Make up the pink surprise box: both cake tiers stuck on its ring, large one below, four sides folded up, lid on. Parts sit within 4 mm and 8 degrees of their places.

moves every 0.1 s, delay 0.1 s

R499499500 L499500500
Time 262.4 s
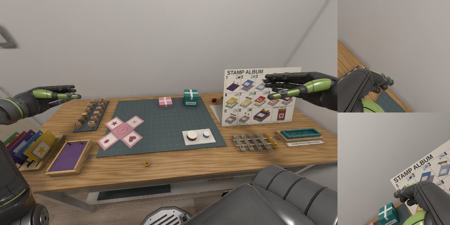C542 R575540323419534547549496587096t515488623i521606624m504606625r487607622l472604602e613596254 L414554339572527564568487428096t515512623i521394624m504394625r487393622l472396602e403605254 E475542

Lm500502500
Li498500500m500519499r500511501l500502501
Li496500500m500544485r500542494l502524507
Li495500500m502555462r502564467l506554496
Lm502542456r503552448l507562468
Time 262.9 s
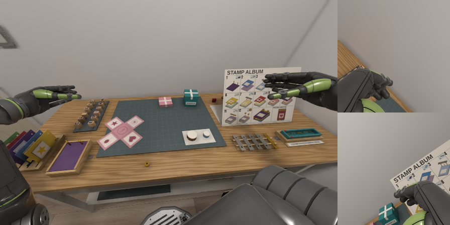C542 R575540323419534547549496587096t515488623i521606624m504606625r487607622l472604602e613596254 L414554339572527564568487428086t515512623i518395624m504427618r487422620l473410608e403605254 E475542

Li498500500m502519468l504538454
Ll502512462
Lm500501494l500500484
Lm500500496r500499495l501500494
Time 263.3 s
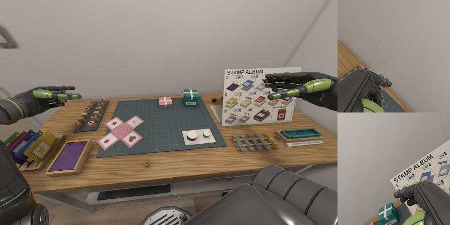C542 R575540323419534547549496587096t515488623i521606624m504606625r487607622l472604602e613596254 L414554339572527564568487428071t515512623i516395624m506457578r490461571l479461563e403605254 E475542

Rm500498500
Ri498500500m500481499r500489501l500498501 Lm500500498
Ri496500500m500456485r500458494l502476507
Ri495500500m502444462r502436467l506446496
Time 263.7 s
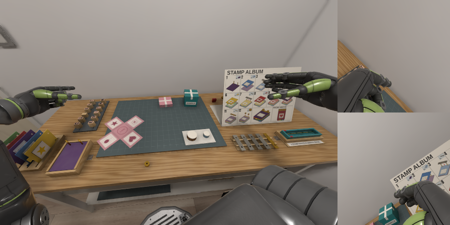C542 R575540323419534547549496587096t515488623i520606624m504595625r487600622l472603603e613596254 L414554339572527564568487428072t515512623i516395624m506457575r490460567l479461559e403605254 E475542

Rm502458456r503448447l507438468
Ri498500500m502482468r502476456l504462454
Rm501496486l502488462
Rm500499494l500500484
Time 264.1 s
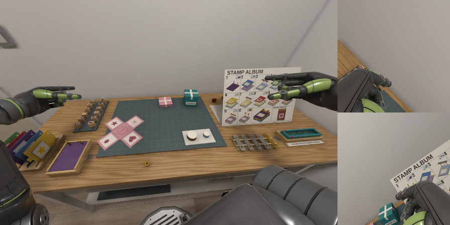C542 R575540323419534547549496587071t515488623i516604624m506544580r490539572l478538570e613596254 L414554339572527564568487428072t515512623i516395624m506457574r490460567l479461559e403605254 E475542

Rm500500496r500501495l501500494
R499497499m500500497r500500498 L499497499
R499492499r500500498e500493500 L499493499e500493500
R499486500r500500498e499487499 L499486500e500487499
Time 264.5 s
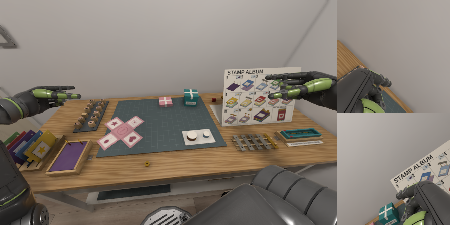C542 R575539323419534547549496587072t515488623i516605624m506544575r490540568l479539560e614596254 L414553339572527564568487428072t515512623i516395624m506457574r490460567l479461559e403605254 E475542

R498480500r500500498e500481499 L498480500e500481499
R498475500e502477502 L498476500e499477502
R499473499e503475503 L499474499e499476502
R499477499e501478501 L499478499e500478501
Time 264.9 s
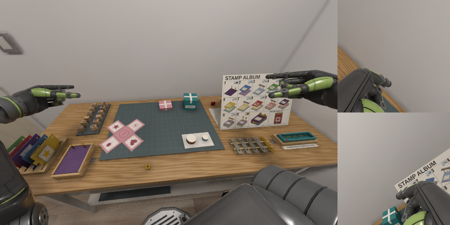C542 R575538323419534547549496587072t515488623i516605624m506544575r490540566l479539559e614597255 L413552339572527564568487428072t515512623i516395624m506457574r490460567l479461559e403605254 E475542

R499479500e500480500 L499480499e500480500
R499479500e500480500 L499480500e500480500
R499478499e500479501 L499479500e500479500
R499478499e500479500 L499478499e500479500
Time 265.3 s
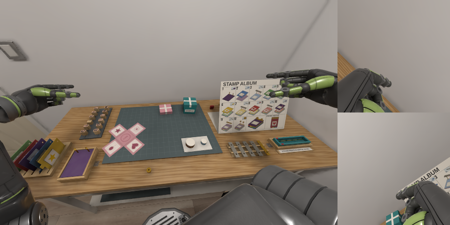C542 R575538323419535547549497587072t515488623i516605624m506544575r490540566l479539559e614596255 L414552339572527564568487428072t515512623i516395624m506457574r490460567l479461559e403605254 E475542

R499478499e500480500 L499479499e500480500
R499479499e500481499 L499480499e500480500
R498479499e500480500 L499480499e500480500
R498480499e499481500 L499480499e500480499
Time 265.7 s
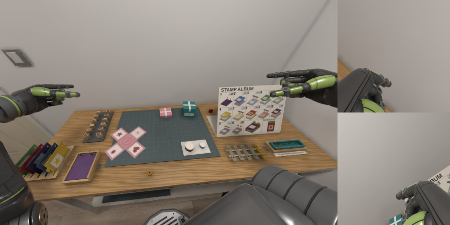C542 R575538323419534547549497587072t515488623i516605624m506544575r490540566l479539559e615596255 L414552339572527564568487428072t515512623i516395624m506457574r490460567l479461559e403605254 E475542

R499480499e499481499 L499480499e500480499
R499480499e499481498 L499481499e501481499
R499484499e497484497 L499485499e502484497
R499490499e497491497 L499491499e502490497
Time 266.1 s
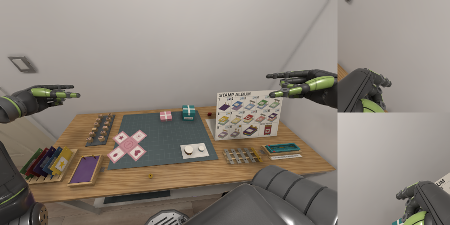C542 R575539323419535547549496587072t515488623i516605624m506544575r490540566l479539559e614596255 L414553339572527564568487428072t515512623i516395624m506457574r490460567l479461559e403605254 E475542

R499496499
hold
hold
hold
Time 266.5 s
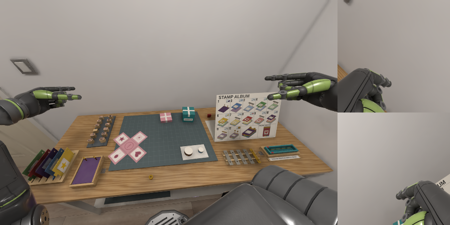C542 R575540323419534547549496587072t515488623i516605624m506544575r490540566l479539559e613597254 L414554339572527564568487428072t515512623i516395624m506457574r490460567l479461559e403605253 E475542

L499498499
B500500497
B501501489
B503502476
B505503462
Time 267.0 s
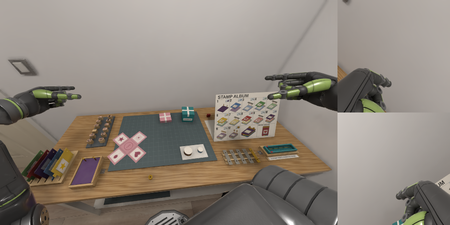C542 R575540323419534547549496587072t515488623i516605624m506544575r490540566l479539559e613596254 L414554339572527564568487428072t515512623i516395624m506457574r490460567l479461559e403605253 E475542

B506503449
B506504440
B507505432
B508505427
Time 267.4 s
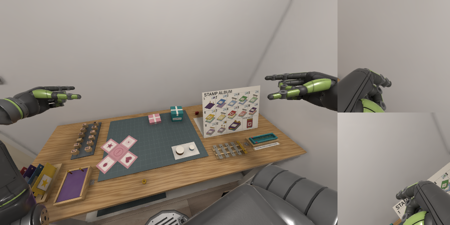C542 R575540323419535547549496587072t515488623i516605624m506544575r490540566l479539559e614596254 L414554339572527564568487428072t515512623i516395624m506457574r490460567l479461559e403605253 E475542

B509505425
B509505425
B508505428
B507504434
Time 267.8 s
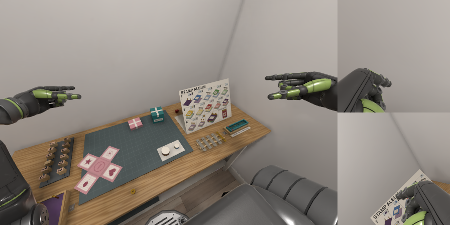C542 R575540323419534547549496587072t515488623i516605624m506544575r490540566l479539559e614596254 L414554339572527564568487428072t515512623i516395624m506457574r490460567l479461559e403605253 E475542

B506504442
B506504452
B504503464
B502501478
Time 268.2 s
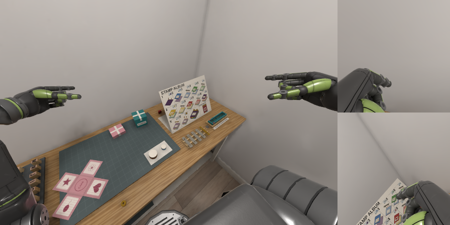C542 R575540323419534547549497587072t515488623i516605624m506544575r490540566l479539559e613596254 L414554339572527564568487428072t515512623i516395624m506457574r490460567l479461559e403605253 E475542

B501500491
hold
hold
hold
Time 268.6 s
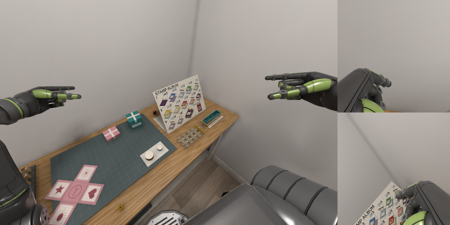C542 R575540323419534547549497587072t515488623i516605624m506544575r490540566l479539559e613596254 L414554339572527564568487428072t515512623i516395624m506457574r490460567l479461559e403605253 E475542

hold
E508502
E531509
E564519
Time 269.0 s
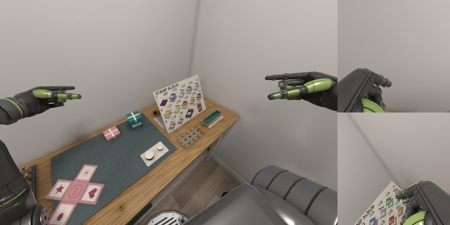C542 R575540323419535548550496587072t515488623i516605624m506544575r490540566l479539559e614596253 L414554340572527563568487428072t515512623i516395624m506457574r490460567l479461559e404605254 E475542

E596529
E617535
E622537
E610533
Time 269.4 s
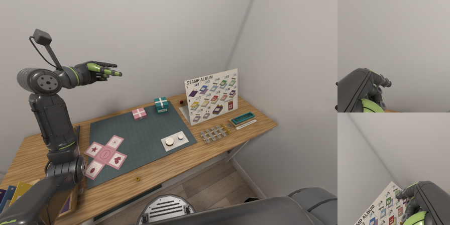C548 R602538293440535572576496565072t515488623i516605624m506544575r490540566l479539559e615594214 L456552363589527535540487409072t515512623i516395624m506457574r490460567l479461559e417603286 E495548

E582525
E548514
hold
hold
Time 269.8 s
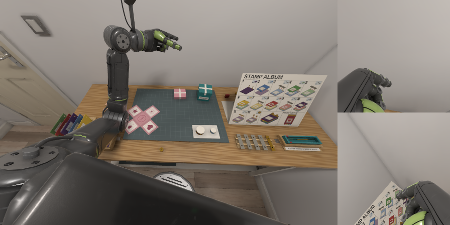C555 R619535249473535590595496530072t515488623i516605624m506544575r490540566l479539559e600592172 L511549370596527498501487401072t515512623i516395624m506457574r490460567l479461559e446600315 E518555

hold
hold
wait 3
R497498501501499501500
R494497503502497503500
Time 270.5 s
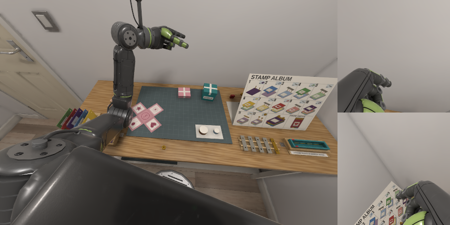C555 R619535246475535590596496528072t515488623i516605624m506544575r490540566l479539559e598592169 L515549370596527495499487401072t515512623i516395624m506457574r490460567l479461559e448600316 E519555

R490496506504496506500
R487494508506494509500e500501501
R483492510508491512500e499501500
R480490511510489515500e499502502
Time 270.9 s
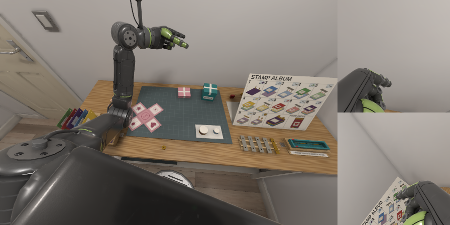C555 R615534249467527590594503534072t515488623i516605624m506544575r490540566l479539559e599592170 L515549370596527495499487401072t515512623i516395624m506457574r490460567l479461559e448600316 E519555

R477487511511487519500e500502503
R475484510511485523500e501502503
R473482509511483527500e501502503
R473478507512481531500e501503504
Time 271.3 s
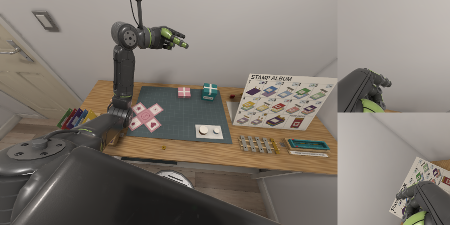C555 R606528253446501584583521552072t515488623i516605624m506544575r490540566l479539559e599593171 L515549370596527495499487401072t515512623i516395624m506457574r490460567l479461559e448600316 E519555

R475475503511479535500e501504504
R478473500510477540500e500504505
R483471497509475544500e500505505
R490471495507473547500e500505505
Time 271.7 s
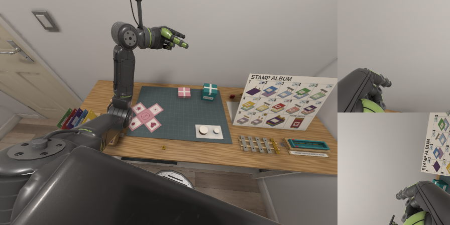C555 R595516255435455562544544578072t515488623i516605624m506544575r490540566l479539559e599594173 L515549370596527495499487401072t515512623i516395624m506457574r490460567l479461559e448600316 E519555

R498471494504470551500
R506473494501468553500
R515477496499465556500
R523482500497463558500
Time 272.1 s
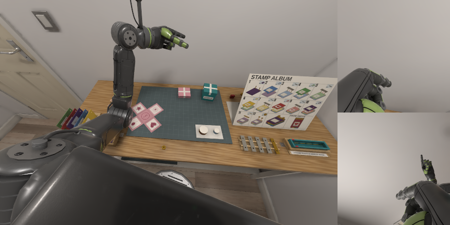C555 R595502251467412534471544585072t515488623i516605624m506544575r490540566l479539559e600596175 L515549370596527495499487401072t515512623i516395624m506457574r490460567l479461559e448600316 E519555

R530489506495461559500
R534498512494459561500
R535508519492457561500
R533518527491455562500
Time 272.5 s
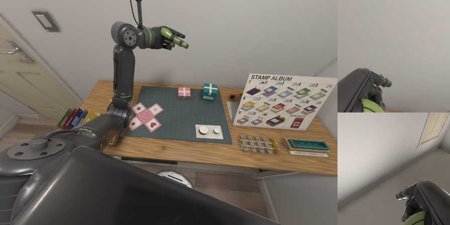C555 R610497254530413539412490546072t515488623i516605624m506544575r490540566l479539559e600598178 L515549370596527495499487401072t515512623i516395624m506457574r490460567l479461559e448600316 E519555

R528526533490455562500
R521534538490455562500
R511540541489455562500
R501545542488456561500
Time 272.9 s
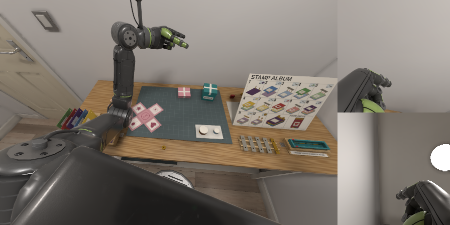C555 R624511270550464579443418499072t515488623i516605624m506544575r490540566l479539559e600600181 L515549370596527495499487401072t515512623i516395624m506457574r490460567l479461559e448600316 E519555

R490548540487458561500
R481550538484461559500e499505507
R477555536479468552500e502501505
R480560529472479536500e505496500
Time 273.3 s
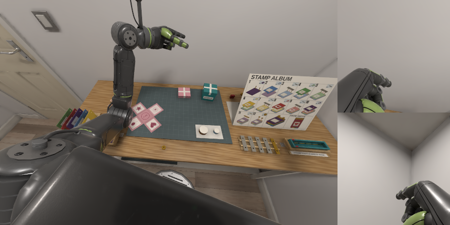C555 R620534289501509600532406508072t515488623i516605624m506544575r490540566l479539559e600603183 L515549370596527495499487401072t515512623i516395624m506457574r490460567l479461559e448600316 E519555

R485562519468487518500e507492497
R486559509467490506500e508489496
R485556501469490502500e508489497
R484552495471489502500e508490497
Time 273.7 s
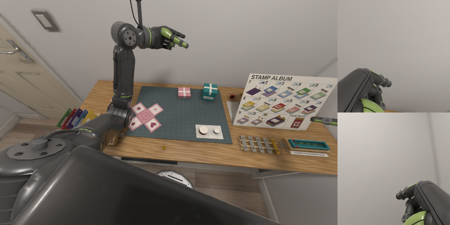C555 R612562298470545584555437554072t515488623i516605624m506544575r490540566l479539559e602600183 L515549370596527495499487401072t515512623i516395624m506457574r490460567l479461559e448600316 E519555

R483547490473489502500e507491498
R482540486476488501500e507490498
R483535483479488501500e506491498
R485529482481489501500e506493499
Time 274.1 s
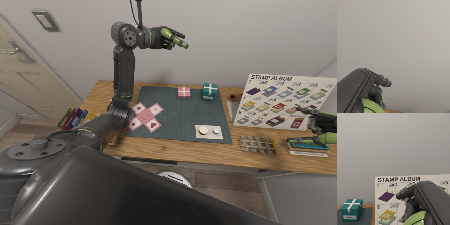C555 R604586292454574550544470585072t515488623i516605624m506544575r490540566l479539559e605596181 L515549370596527495499487401072t515512623i516395624m506457574r490460567l479461559e448600316 E519555

R486523482483490500500e506493500
R488519483486491500500e505494500
R490514485489492501500e504495499
R492510487491494501500e503496500
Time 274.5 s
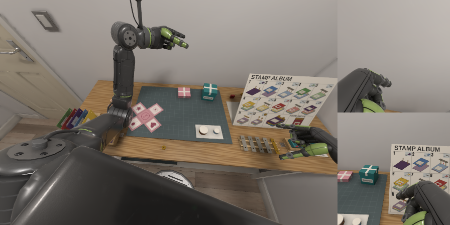C555 R599596285449581527533489594072t515488623i516605624m506544575r490540566l479539559e606594181 L515549370596527495499487401072t515512623i516395624m506457574r490460567l479461559e448600316 E519555

R493507490493495500500
R495504494496497500500
hold
R499499499
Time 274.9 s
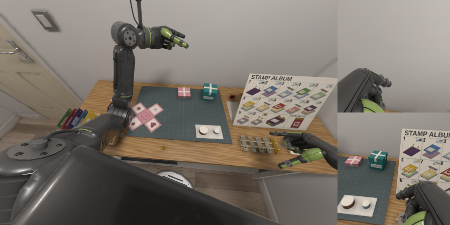C555 R596600280446583515526500597072t515488623i516605624m506544575r490540566l479539559e607592181 L515549370596527495499487401072t515512623i516395624m506457574r490460567l479461559e448600316 E519555

R499499499500500500500
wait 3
R498498500
R498497499
R498497499
hold
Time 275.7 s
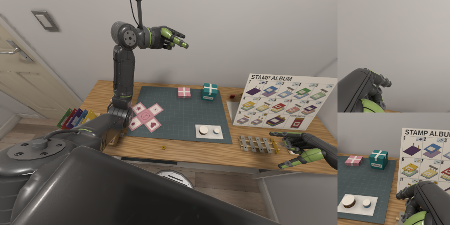C555 R596600280446583514526500597072t515488623i516605624m506544575r490540566l479539559e607592181 L515549370596527495499487401072t515512623i516395624m506457574r490460567l479461559e448600316 E519555

hold
L499501498t500499500i500501500
L503512490501500504500t500488501i500511501
L507525482501500508500i500512501
L510536475501501511500t500492501
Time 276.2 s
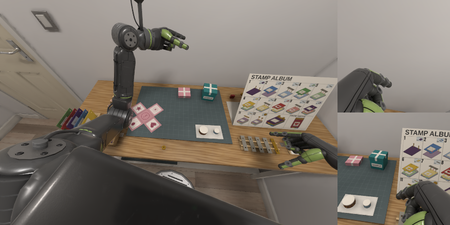C555 R596599280446583514526500597072t515488623i516605624m506544575r490540566l479539559e608592181 L516552368595529495499488401067t515509624i516398625m506457574r490460567l479461559e447601315 E519555

L512541471502501512500t500494500i500506500
L513543470502501512500t500491501i500509501m500500499r500500499
L513543471502501513500t500496500i500502500m500499500
L513543471502501513500
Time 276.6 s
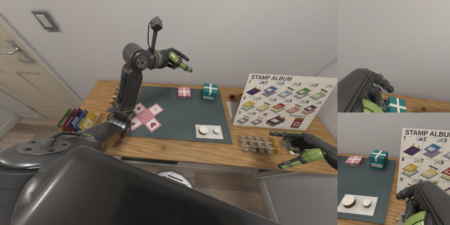C555 R596599280446583514526500597072t515488623i516605624m506544575r490540566l479539559e608592181 L521569357589545496500490400049t515497624i516410625m506457574r490460566l479461559e445609307 E519555

L513543470502501513500i499497500m500500501
L514543470502501513500
L514542470502501513500
L513543471502501513500
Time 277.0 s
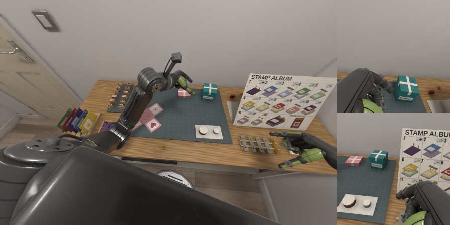C555 R596599280446583514526500597072t515488623i516605624m506544575r490540566l479539559e608592181 L527589345578562497501494400048t515496624i515409625m506456575r490460566l479461559e444616298 E519555

L513543471502501513500
L513543471502500513500
L514543471502500513500e505508483
L514543472501501512500e504506487
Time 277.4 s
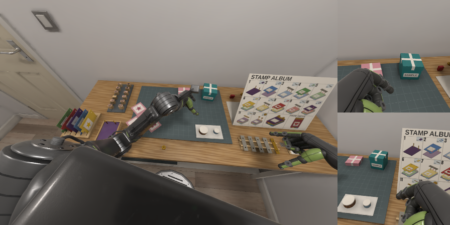C555 R596599280446583514526500597072t515488623i516605624m506544575r490540566l479539559e608592181 L532609332565576498501497400048t515496624i515410626m506456575r490460566l479461559e445621290 E519555

L515543474501501511500e502502496
L516540483501501508500e504501500
L516534492501500506500e507502497
L513527497
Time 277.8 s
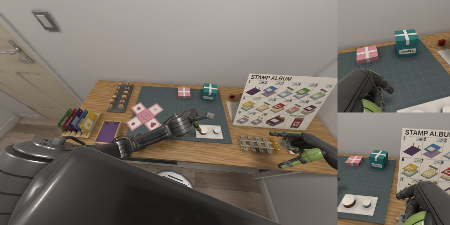C555 R596599280446583514526500597072t515488623i516605624m506544575r490540566l479539559e607592181 L539628322552585500500499400048t515496624i515410626m506456575r490460566l479461559e446622287 E519555

L510519499500500502500
L505510500
hold
hold
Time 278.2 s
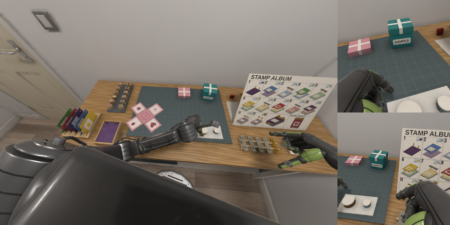C555 R596600280446583514526500597072t515488623i516605624m506544575r490540566l479539559e607592181 L543637321548588500500500400048t515496624i515410626m506456575r490460566l479461559e449623285 E519555

hold
hold
hold
L498498500
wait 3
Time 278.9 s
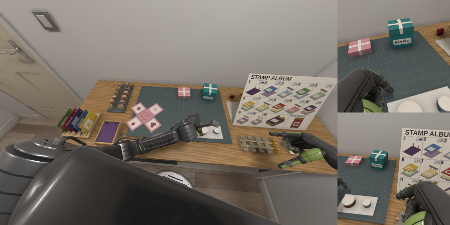C555 R596600280446583514526500597072t515488623i516605624m506544575r490540566l479539559e607592181 L543637321548587500500500400048t515496624i515410626m506456575r490460566l479461559e449623285 E519555

Le502503494
Le506507482
L500499499e511509472
Le513509468
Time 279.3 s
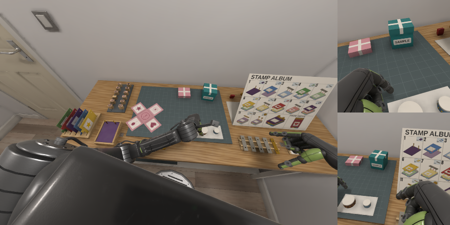C555 R596599280446583514526500597072t515488623i516605624m506544575r490540566l479539559e607592181 L543637321549587500500499400048t515496624i515410626m506456575r490460566l479461559e450625281 E519555

L499499499e511507473
Le506504486
hold
hold
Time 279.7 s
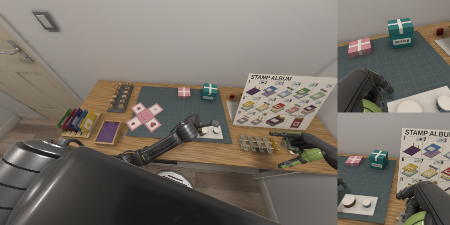C555 R596599280446583514526500597072t515488623i516605624m506544575r490540566l479539559e607592181 L543637321548587500501500400048t515496624i515410626m506456575r490460566l479461559e454627272 E519555

hold
L506510500t500495500i500504500e497498509
L512520501501501500500e497497512
L511521501e501499505
L509516500500500499500t500496500i501503500m500500499e504500499
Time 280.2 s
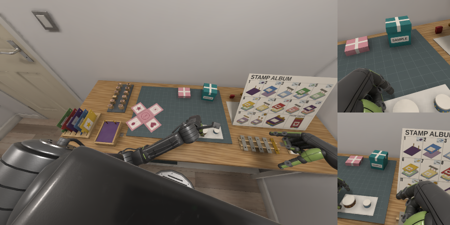C555 R596599280446583514526500597072t515488623i516605624m506544575r490540566l479539559e607592181 L546642322548588500500501400043t515492624i515413626m506456575r490460566l479461559e454627274 E519555

L505509500t500488500i501512500m500500497r500500498l500499498
L501502500t500496500i500504500m500500499r499500500l500499500
Lt500503500i500498500m500500501r500500501l500500501
Lt500507500r500500501
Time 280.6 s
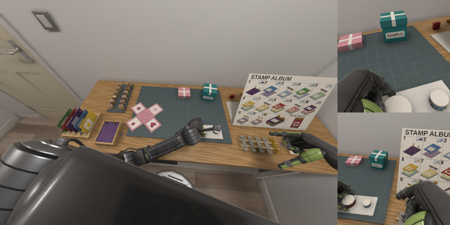C555 R596599280446583514526500597072t515488623i516605624m506544575r490540566l479539559e607592181 L549646322549587500500500400031t515485625i515421626m506456573r490460565l479461558e454627274 E519555

hold
Lt500489500i500511500
Li500511500
Lt500488500i500511500
